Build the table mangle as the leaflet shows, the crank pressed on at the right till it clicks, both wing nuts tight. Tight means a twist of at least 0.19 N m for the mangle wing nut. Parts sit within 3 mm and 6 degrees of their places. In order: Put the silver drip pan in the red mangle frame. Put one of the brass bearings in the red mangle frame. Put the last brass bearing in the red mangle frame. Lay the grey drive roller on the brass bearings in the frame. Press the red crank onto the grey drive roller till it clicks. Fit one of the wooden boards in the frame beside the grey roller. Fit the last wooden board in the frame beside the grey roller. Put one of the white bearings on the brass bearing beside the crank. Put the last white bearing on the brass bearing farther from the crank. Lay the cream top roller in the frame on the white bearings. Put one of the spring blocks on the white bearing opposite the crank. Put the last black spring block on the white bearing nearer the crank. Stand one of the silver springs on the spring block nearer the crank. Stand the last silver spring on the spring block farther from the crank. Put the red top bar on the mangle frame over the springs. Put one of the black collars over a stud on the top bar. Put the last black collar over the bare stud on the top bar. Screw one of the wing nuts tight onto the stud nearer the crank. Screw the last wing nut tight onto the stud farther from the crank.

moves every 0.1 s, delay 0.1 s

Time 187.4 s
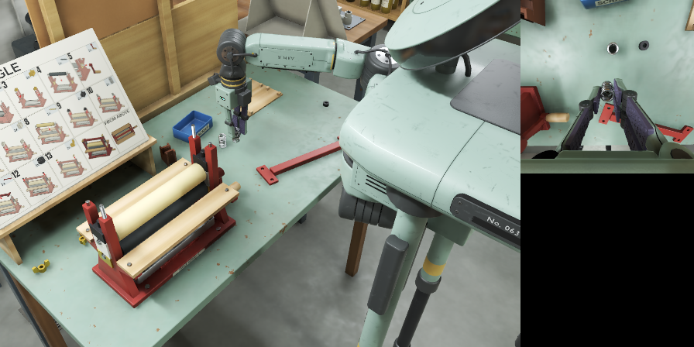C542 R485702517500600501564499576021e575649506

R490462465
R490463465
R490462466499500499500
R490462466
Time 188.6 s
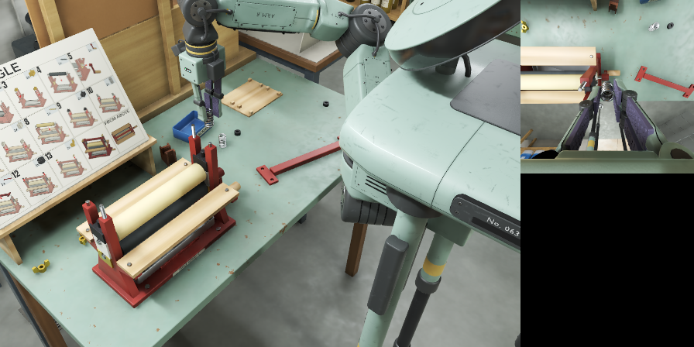C542 R474657473501600501564499577021e556621497

R493483473e478500499
R495491484e484503501
R498496493e492501500
hold
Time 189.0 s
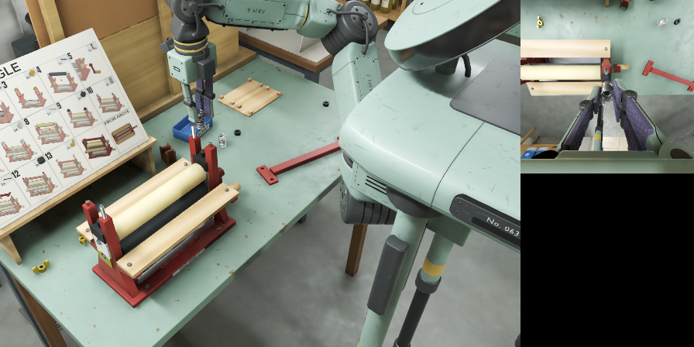C542 R471652465501600500564499577021e550621496

hold
hold
R500504500
R501509500
R501518501
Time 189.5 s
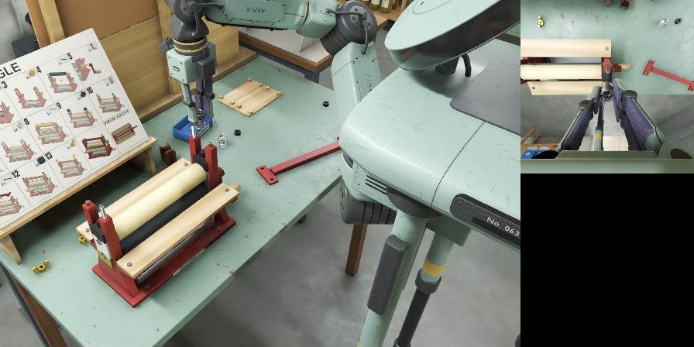C542 R472653465501600500564499577021e550622497

R500525501
R500530500
R500529499
R500523500
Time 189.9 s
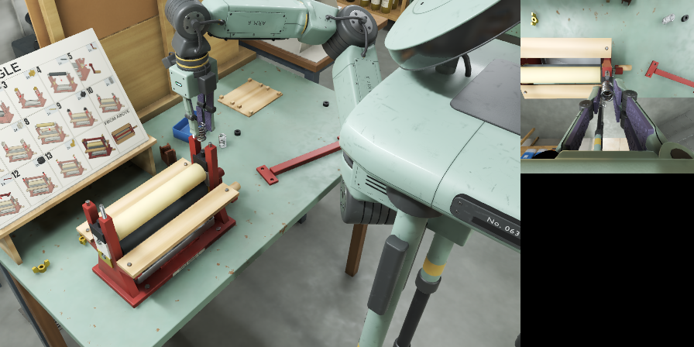C542 R472664465501600500564499577021e551626499

R500517500
R500512500
R501510500
R500508500
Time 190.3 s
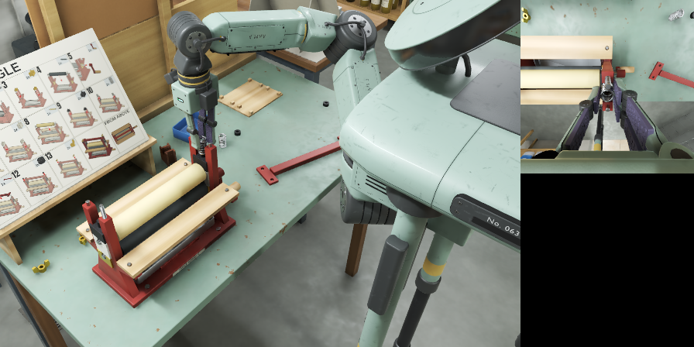C542 R472671465501600500564499577021e552629501

R500505500
R500502500
hold
hold
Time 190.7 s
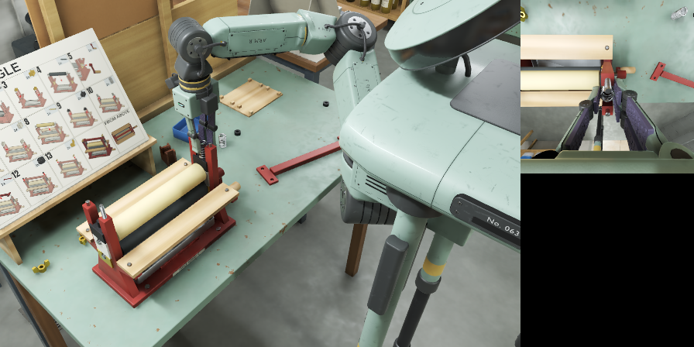C542 R472673465501600500564499577021e552630501

R500501500500500499510
hold
hold
hold
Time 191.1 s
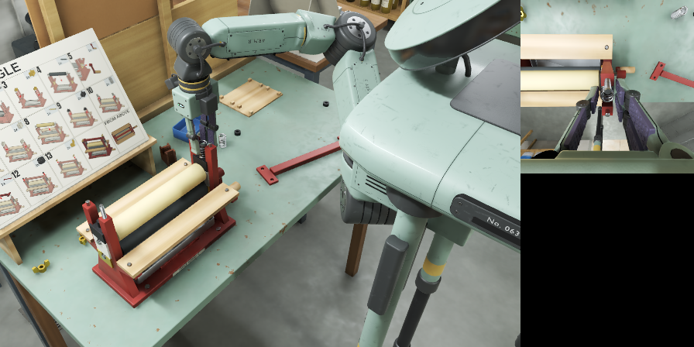C542 R472673465502600500564499577031e552629501

hold
hold
R500491500
R501483501
R506481504
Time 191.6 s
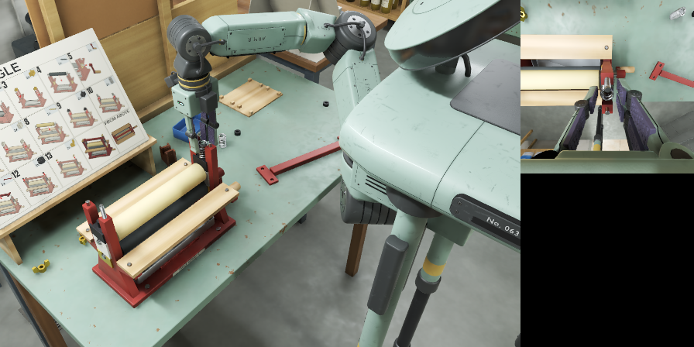C542 R472670465502600500564499577031e552628500

R512483509500500500511
R522487516
R530491522
R534496527e536513504
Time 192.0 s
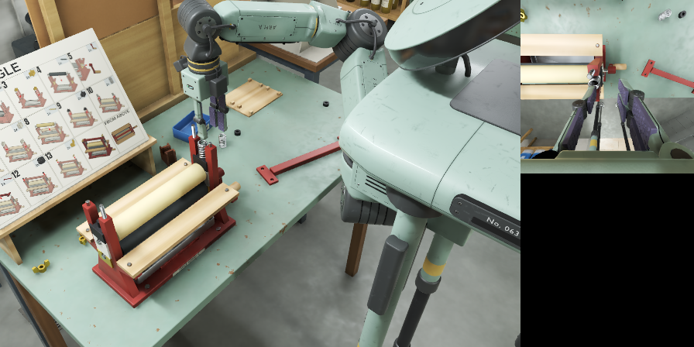C542 R480664472501600500564499576042e561628500

R532500530500500500500e535517504
R522508532
R513517534e523508499
R502526536500500500500e515503498
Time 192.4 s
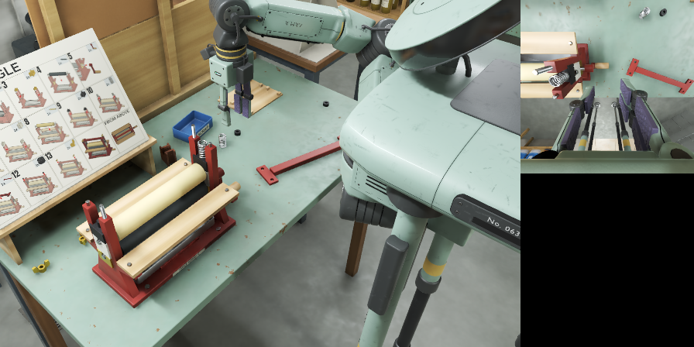C542 R490667485501600500564500577042e574634502

R494531536
R489534536
R488536536
R488536537
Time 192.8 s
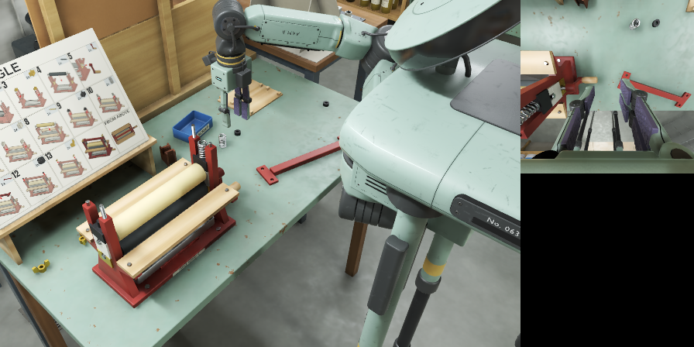C542 R486681501501600499564500577042e574640504

R488536537501500501500
R488535536
R488536536
R488536537
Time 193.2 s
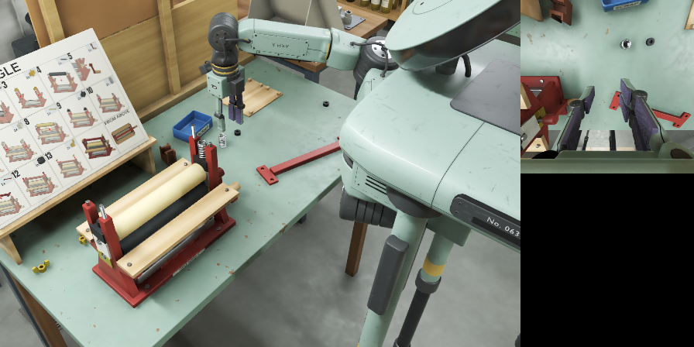C542 R481696516501600499564500577042e570648507

R488535536501500501500
R489531532
R491526526
R494518518
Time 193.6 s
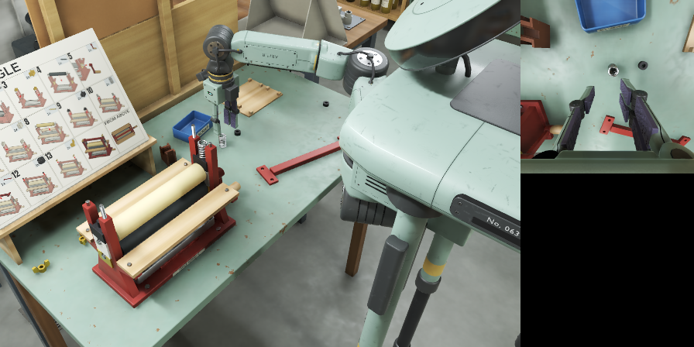C542 R477710530501600499564500577042e564656508

R495511511
R497505505
R499502502
hold
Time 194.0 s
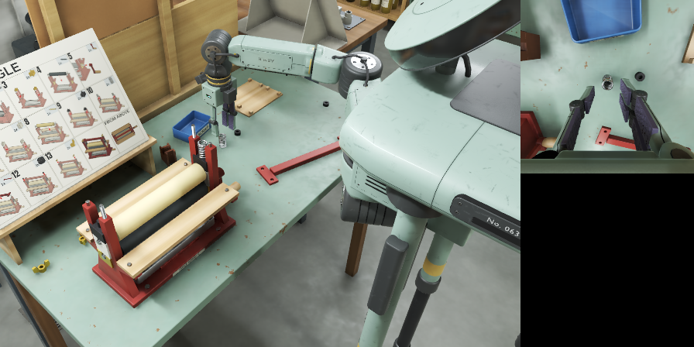C542 R476713533500600500564500577042e563657509

hold
R499505500
R498510501
R498516501500499500500
R499518501
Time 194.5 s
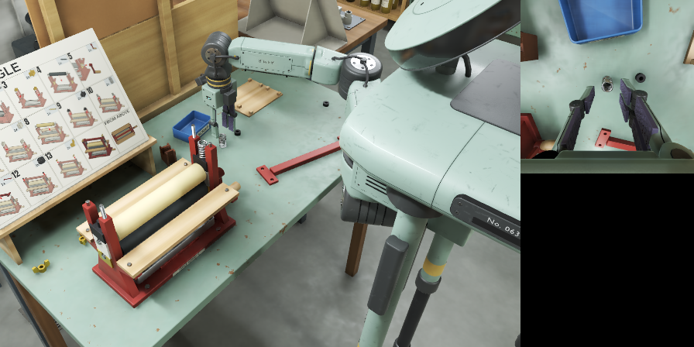C542 R475716533500600500564500577042e562659509

R499515500
R500510500
hold
hold
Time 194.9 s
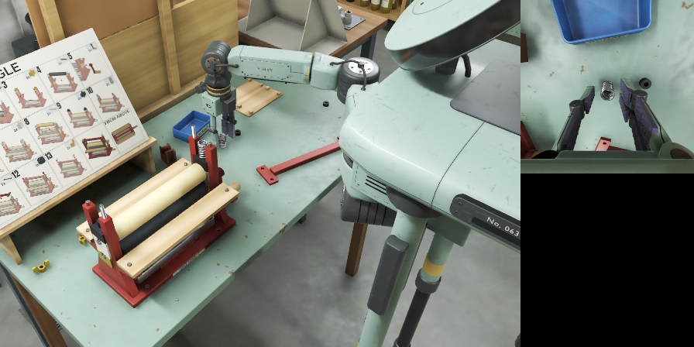C542 R475721533500600500564500577042e562661509

hold
R500500500500500500473
hold
hold
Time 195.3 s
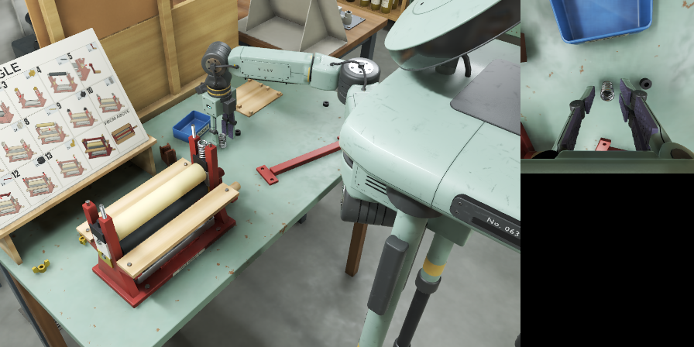C542 R475721533500600500564500577035e562661509

hold
hold
hold
hold
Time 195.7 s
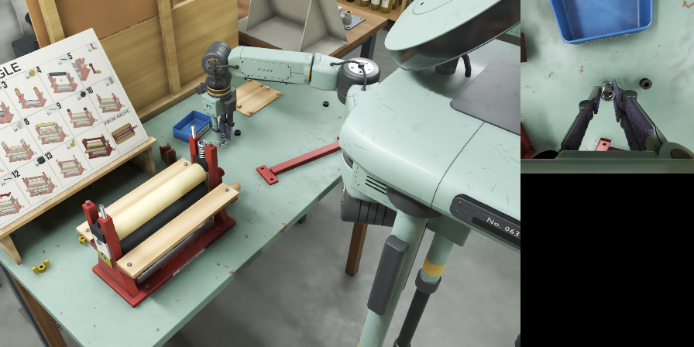C542 R475721533500600500564500577021e562661509

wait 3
R500495500
R500489500
R500478500
R500469500
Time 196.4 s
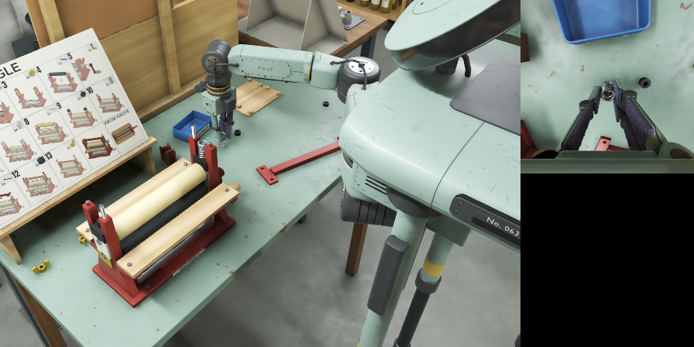C542 R475718533500600500564500577021e562659509

R499461497
R497459493
R493463484
R489468474
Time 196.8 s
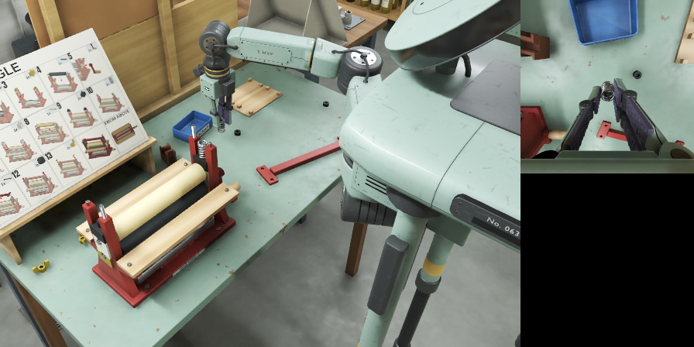C542 R474702531500600500564500577021e561651508

R484474463500500500500
R482478455e488490498
R480481451
R480482451
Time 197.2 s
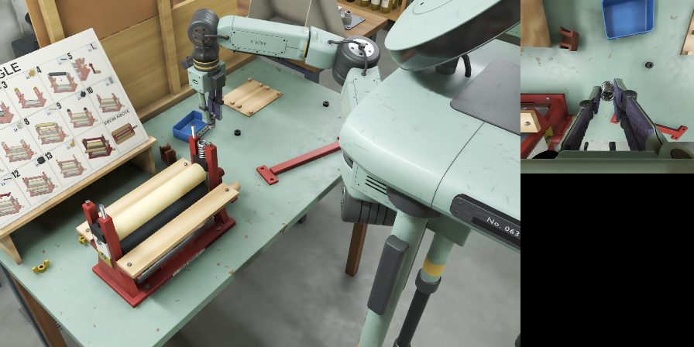C542 R468691515500600501564500577021e556645507

R480481451
R480481451
R479481450
R479482451
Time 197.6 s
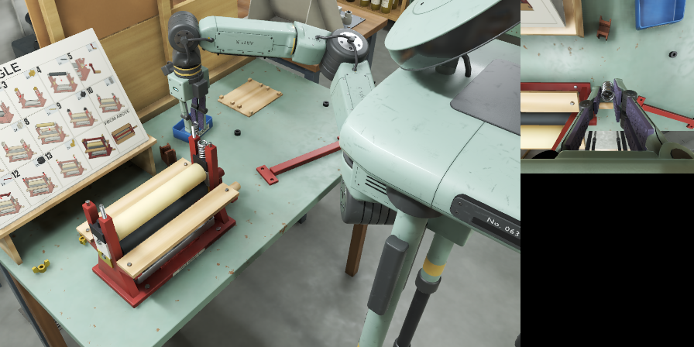C542 R460683494500600501564499577021e547639504

R480481451
R480481451
R480481451
R480482452
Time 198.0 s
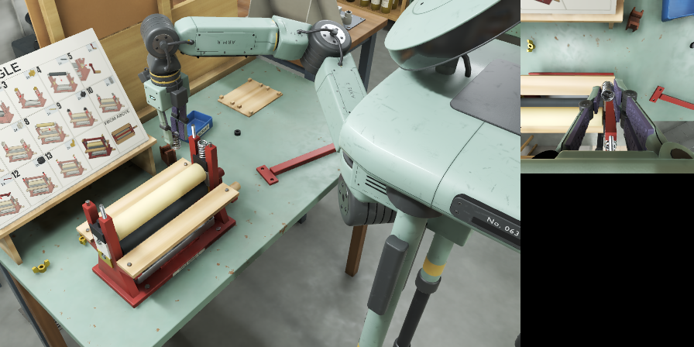C542 R452675473500600501564499577021e534632499

R480482452
R480481451
R480481451
R480481451e466490476
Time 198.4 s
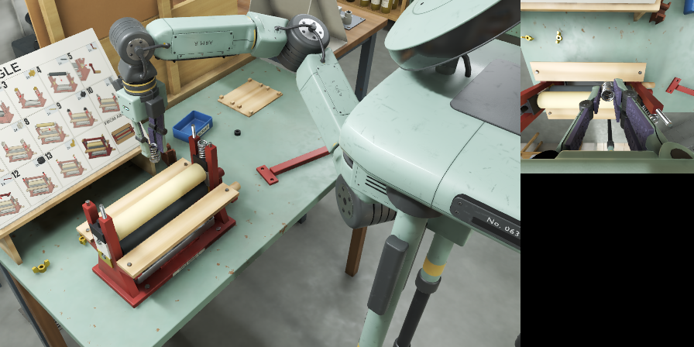C542 R444667452500600500564500577021e521625490

R480482452e465493475
R480482452e462501475
R480481451e462500471
R480482451
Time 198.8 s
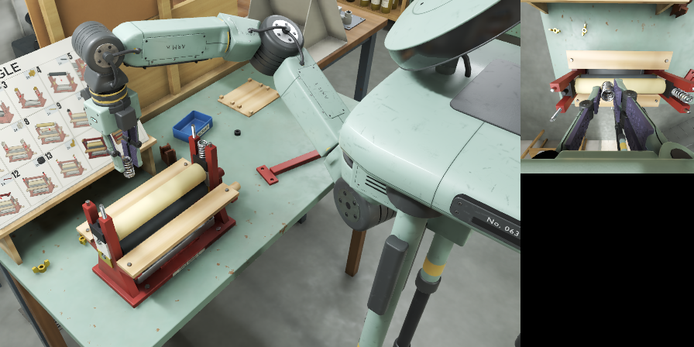C542 R435659431500600500564500577021e505624478

R482484457
R485486464
R489490475
R493493484
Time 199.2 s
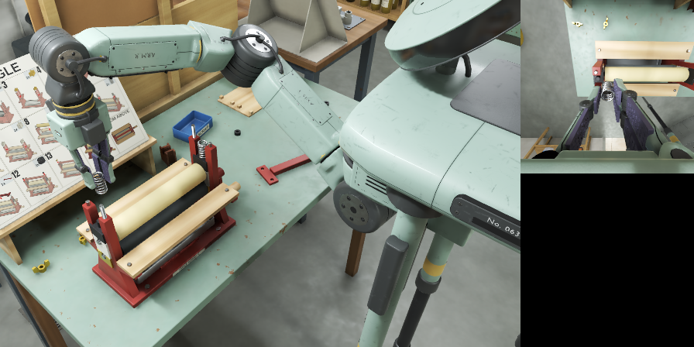C542 R429653414500600500564499577021e495621465

R497497493
hold
R500500500
hold
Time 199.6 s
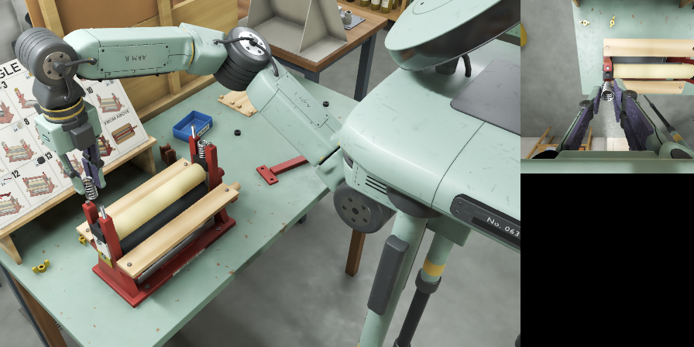C542 R427652411500600500564500577021e495620463

R500501500
R499503501
R499507502
R499516501
R500524500500499500500
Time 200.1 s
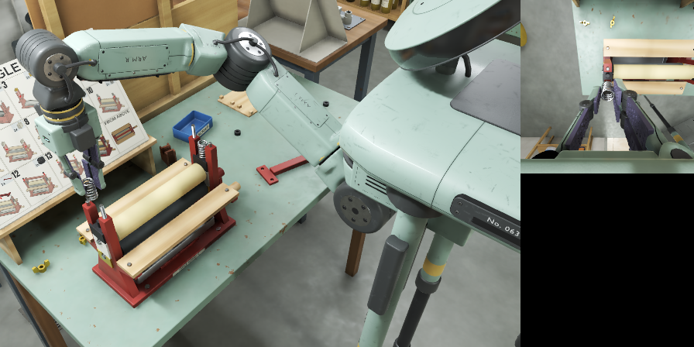C542 R427654411500600500564500577021e495622464

R500529500
R500530500
R500526501
R500519500
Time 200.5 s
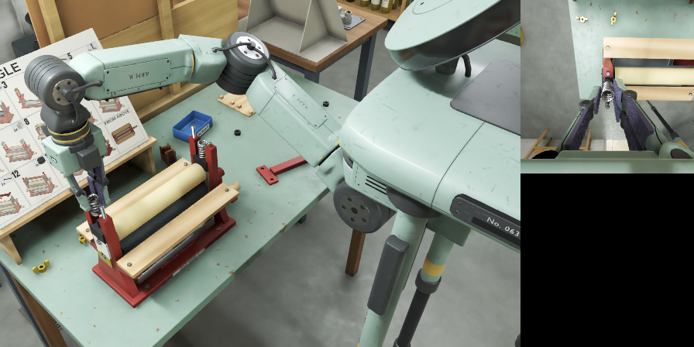C542 R427666411500600500563500578021e494626468

R500513500
R500510500
R500508500
R500506500
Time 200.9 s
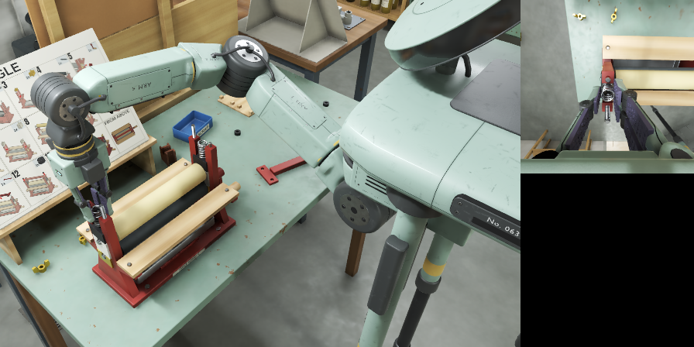C542 R427672411500600500563500578021e494628469

hold
hold
hold
R500500500500500500510
hold
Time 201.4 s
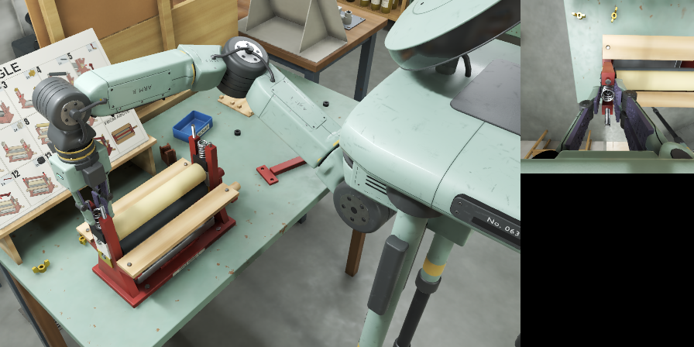C542 R427673411500600500563500578021e494629469

hold
hold
hold
hold
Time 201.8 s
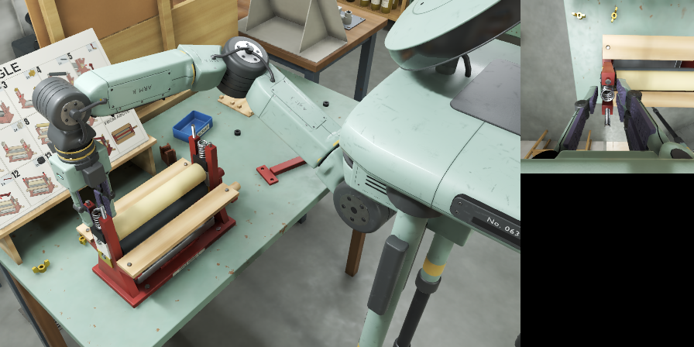C542 R427673411500600500563500578031e494629469

R500495500
R500489500500500500512
R500478500
R500469500
R503463501
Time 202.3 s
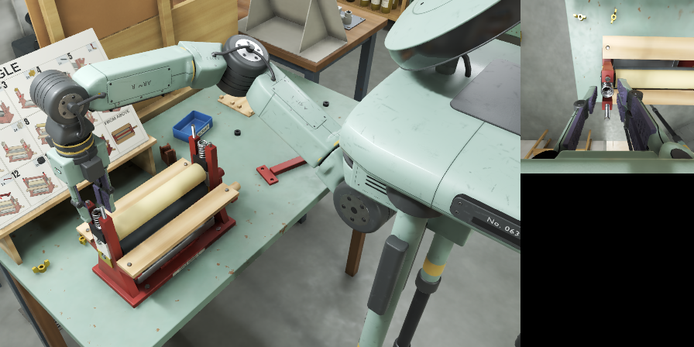C542 R427666411500600500563500578040e494625467

R507465503500498500500
R516476509500496500500
R526489515500494500500e517499519
R536503521500491500500
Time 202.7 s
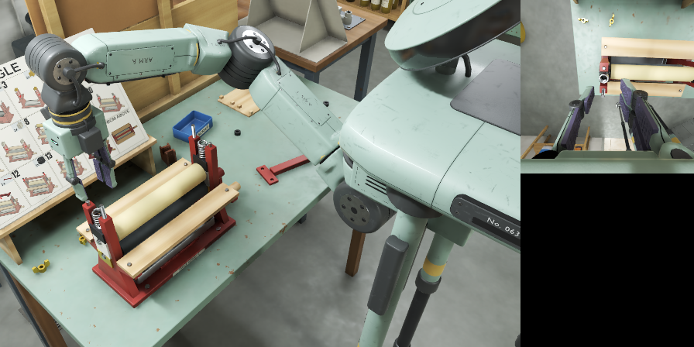C542 R432654414500600500560500580043e499621470

R544512525500489499500
R548517526500489499500
R547517525500489499500
R547518526500488499500
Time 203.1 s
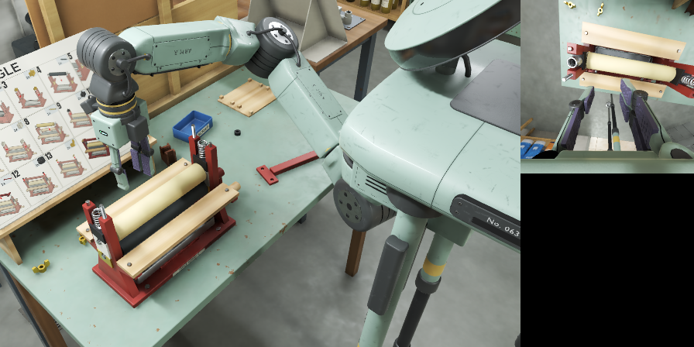C542 R450659424499600500547500588043e514626486

R549518527500488499500
R549518527500488498500e539526530
R548518526500488498500e545519525
R547518526500488499500e553512520
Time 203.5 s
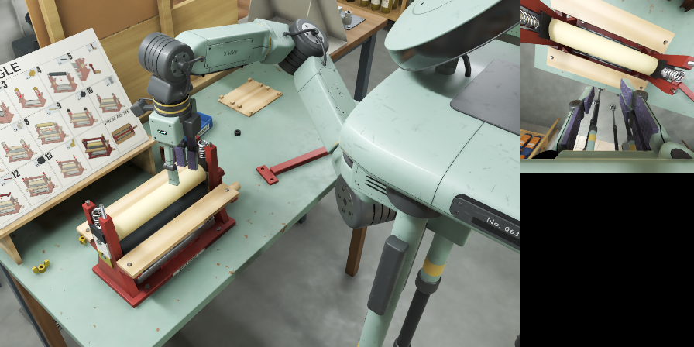C542 R470666436499600500531500595043e532634499

R547518526500488499500e560508516
R548518527500488499500e563509511
R546519528500489499500e567509506
R541520530500489499500e566509500
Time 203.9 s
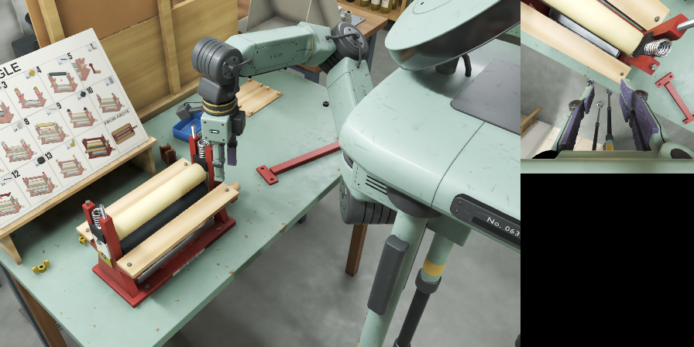C542 R490674447499600500514500599043e559638505

R538522534500489499500e569505492
R534524538500489499500e566508488
R530524540500489499500e559510485
R528525542500489499500e554510482
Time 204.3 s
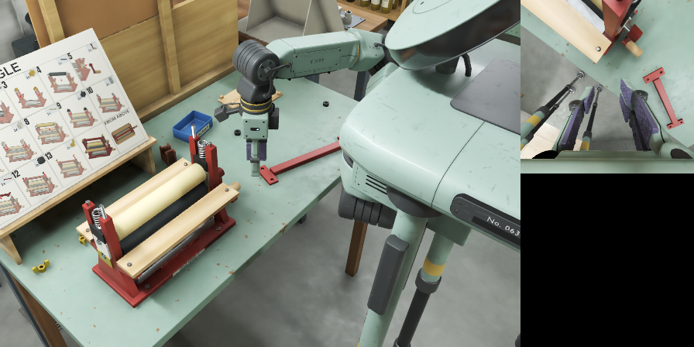C542 R505683462499600500498500600043e587643501

R528525542500489499500e549512481
R528525542501489500500e544512479
R527525542501489500500e538510479
R528526543501489500500e534517481
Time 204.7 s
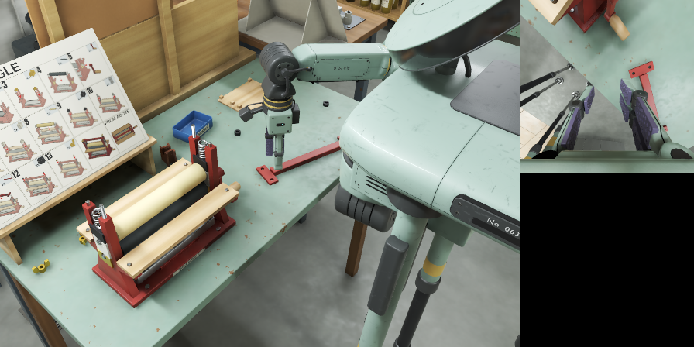C542 R516694481500600499482501598043e607648493

R527525542501489500500
R527526543501489500500
R527525542501489499500
R527525542501489499500
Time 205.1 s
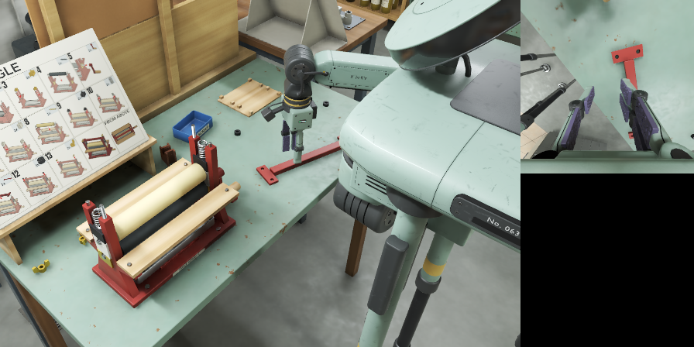C542 R528705499500600499466501594043e617659487

R527525542501490500500
R524523538501491500500
R521520534501491500500
R515514525501494499500
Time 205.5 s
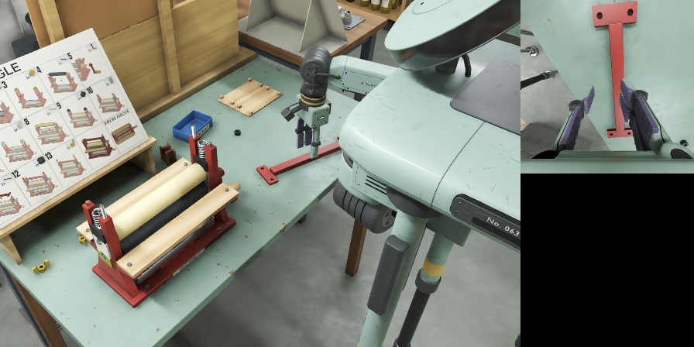C542 R539715516500600499453501588043e622666483

R509508515501496499500
R503503507
hold
hold
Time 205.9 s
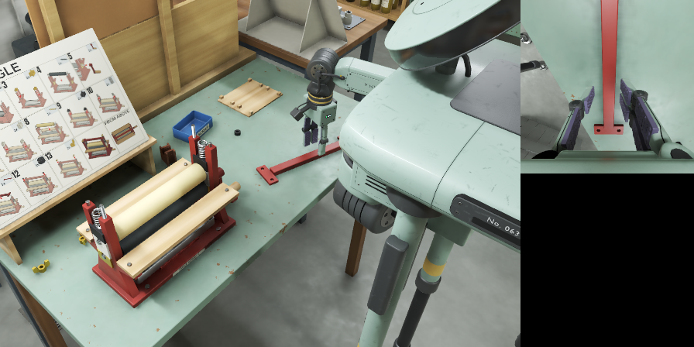C542 R542719521501600500448501586043e622667482

R500500500
R500501500
R499505500500500501500
R498509500
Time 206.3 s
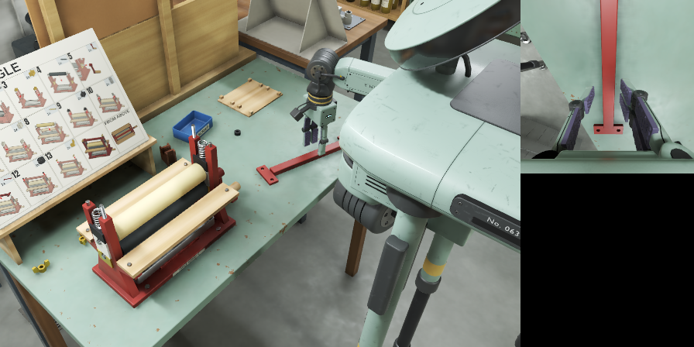C542 R542719521501600500448500586043e623668482

R498515501
R498517501
R499514500
R499508500
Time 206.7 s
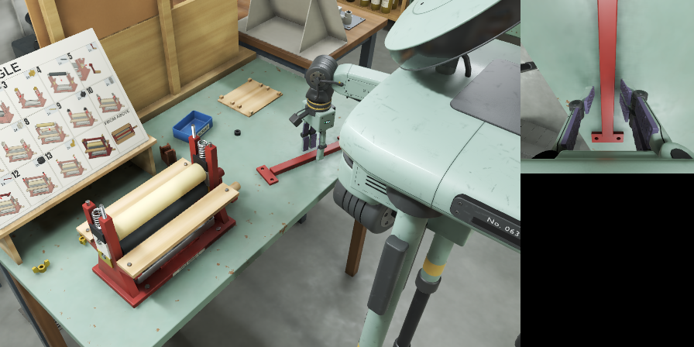C542 R541725522500600500448500586043e622671482

R500504500
hold
hold
R500500500500500500460
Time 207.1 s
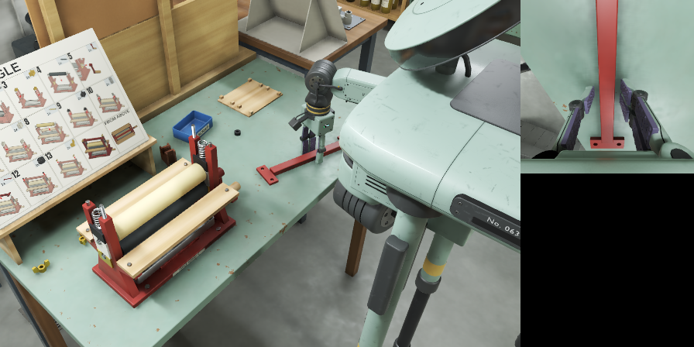C542 R541727522500600500448500586043e622671482

R500500500500500500460
R500500500500500500460
R500500500500500500461
hold
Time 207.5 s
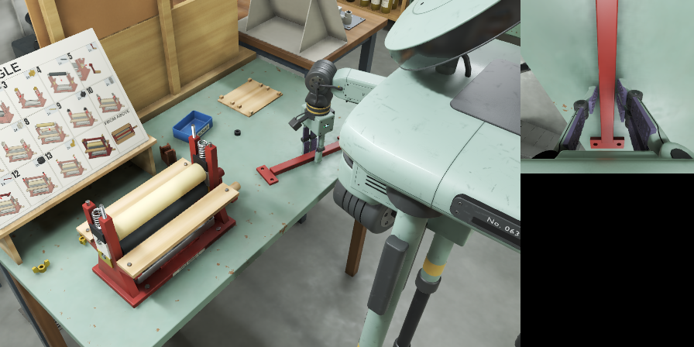C542 R541727522500600500448500586024e622671482

hold
hold
hold
hold
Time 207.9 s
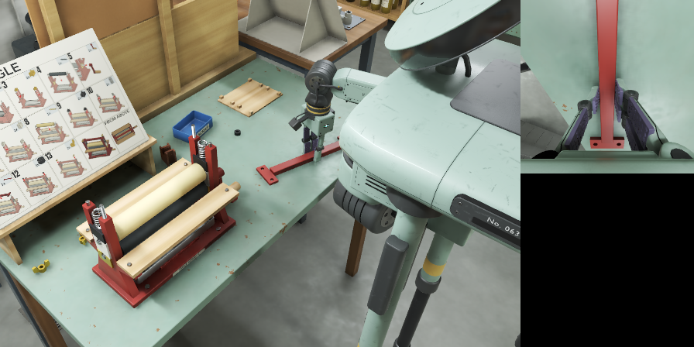C542 R541727522500600500448500586024e622671482

hold
R500490500
R499480499
R495472497500499500500
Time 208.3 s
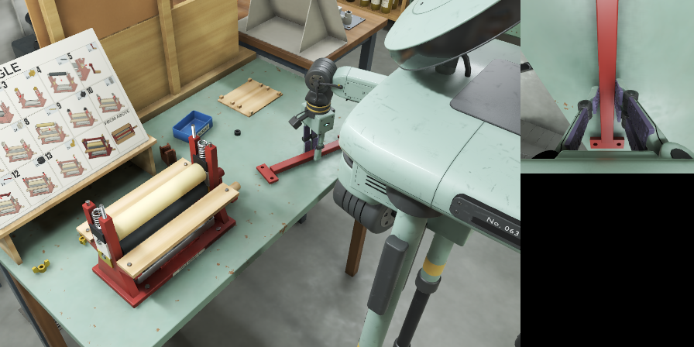C542 R541723521500600500448500586024e622669482

R491468495
R485464491500498500500e491486509
R480460487500497501500e488474509
R475456485500497500500e485458509
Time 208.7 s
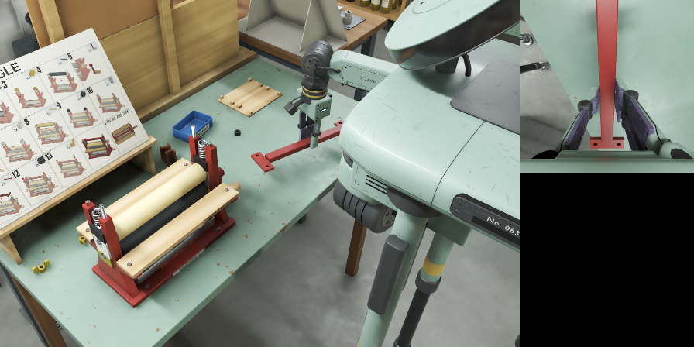C542 R535708518499600500446500584024e619661486

R473453484500497500500e482458509
R473452484500497500500
R473452484499497500500
R473453484499497500500
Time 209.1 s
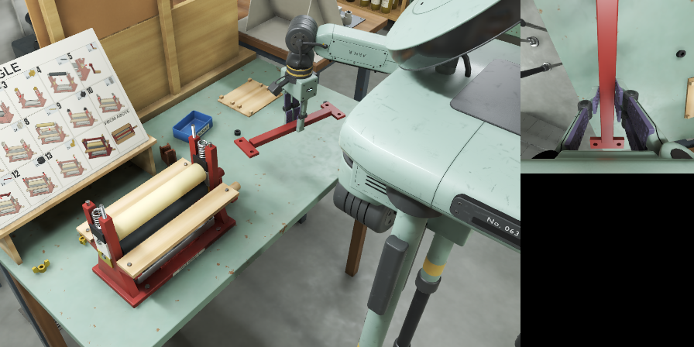C542 R524688511500600500442500582024e610645490

R472451484500497501500
R473453484500497501500
R473452484500497500500
R474453484500497500500
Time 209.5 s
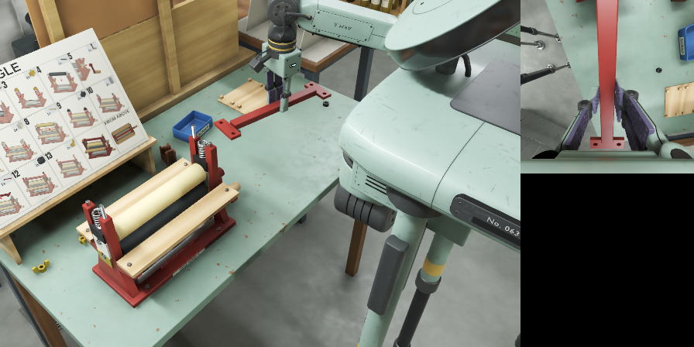C542 R512668504500600500439500579024e598633492

R473454484500497500500e469477504
R471460482500497500500e466481505
R468468481500496500500e465481504
R463481478500496500500e465483503
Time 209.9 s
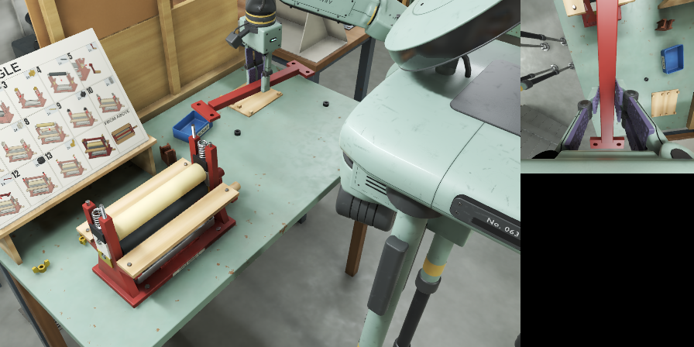C542 R500651496500600500435500576024e584624494

R459493476500495501500e463486503
R455503474500495501500
R453507472499495501500e456498507
R453509471500495501500e454502506
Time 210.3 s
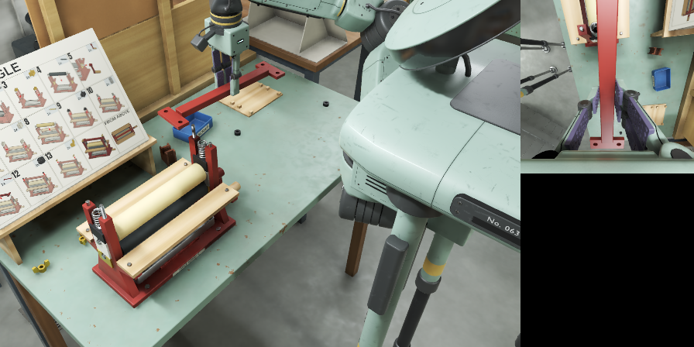C542 R482651484500600500430500571024e566619495

R453510472500494501500e450507506
R458509474500495501500e451512506
R463508478500496501500
R473506484500497501500
